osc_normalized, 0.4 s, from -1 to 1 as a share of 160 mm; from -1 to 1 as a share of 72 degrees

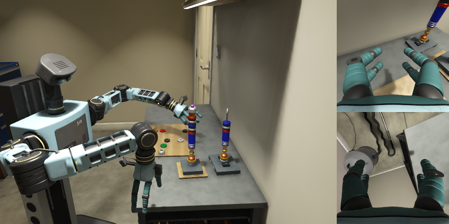R 529 -173 108, 0 0 -100, 0 100 0, 112, tips 19 -66 131, 19 66 131, -19 66 131, -19 -66 131. L 571 413 138, 89 -8 -45, -9 -100 0, 44, tips 19 30 131, 19 -30 131, -19 -31 131, -19 31 131. Base. Camera 810 -774 658, -30 88 -36, 95 31 -2

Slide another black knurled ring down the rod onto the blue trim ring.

[0.000, 0.000, 0.000, 0.000, 0.000, 0.000, -1.00, 0.000, 0.000, 0.000, 0.000, 0.000, 0.000, 0.000, 0.000, 0.000, 0.000, 0.000, 0.000, -0.313, 0.392, -0.268, 0.002, 0.024, 0.117, 0.21, 0.000, 0.000, 0.000, 0.000, 0.000, 0.000, 0.000, 0.000, 0.000, 0.000, 0.000, 0.000, 0.000, 0.000, 0.000]
